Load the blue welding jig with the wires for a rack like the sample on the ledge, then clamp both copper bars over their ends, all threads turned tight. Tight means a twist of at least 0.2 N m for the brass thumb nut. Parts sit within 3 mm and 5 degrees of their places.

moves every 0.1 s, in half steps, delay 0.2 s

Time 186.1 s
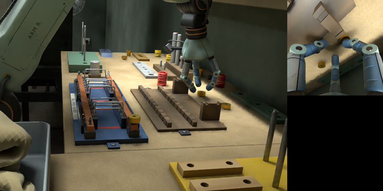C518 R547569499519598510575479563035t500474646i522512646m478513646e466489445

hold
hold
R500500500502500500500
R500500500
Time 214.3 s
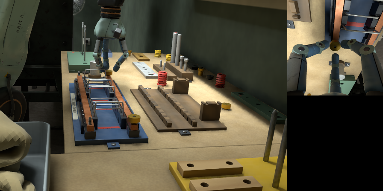C518 R476562509500600500400500495028t500478646i519511647m481512647e445477431

R500512500500418500500
R500506500500458500500
hold
hold
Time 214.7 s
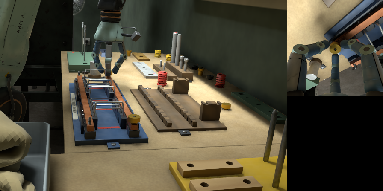C518 R476564509500600500420500440028t500478646i519511647m481512647e445478432

Rt500504501i495497500m505497500
hold
Rt500505500i494497500m505497500
Rt500507497i491496496m508495496
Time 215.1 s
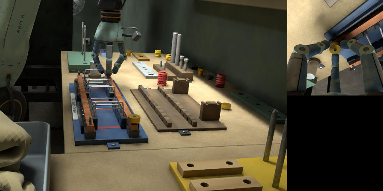C518 R476564509500600500420500440023t500480647i517509647m483510647e445478432

Rt500520489i475486483m524486484
Rt500531480i463479468m536479469
R500500500500508500500t500533477i461477462m539478463
R500500498500546500500m538479465
R500498498500588500500
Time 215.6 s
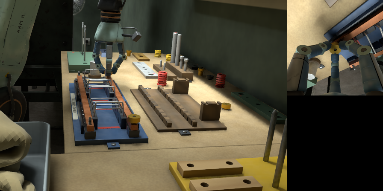C518 R476565509500600500419500441017t500483646i515508647m485508646e445478432

R500498498500606500500i461477463
R500498498500608500500
R500498498500610500500
R500498498500608500500
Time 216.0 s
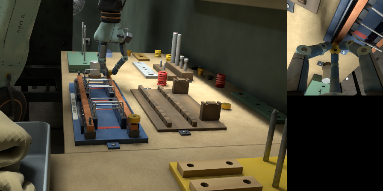C518 R476565509500600500400500501017t500484646i514509646m485507646e445478432

R500498500500608500500m539481465
R500498500500610500500
R500498500500610500500
R498498500500608500500
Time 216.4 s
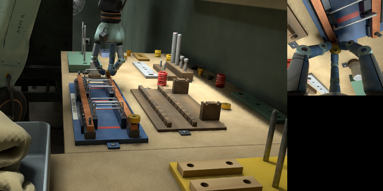C518 R476565509499600500433500575017t500484645i515509646m485508646e445478432

R498498500500608500500
R498498500500610500500
R500498500500610500500
R500498500500610500500
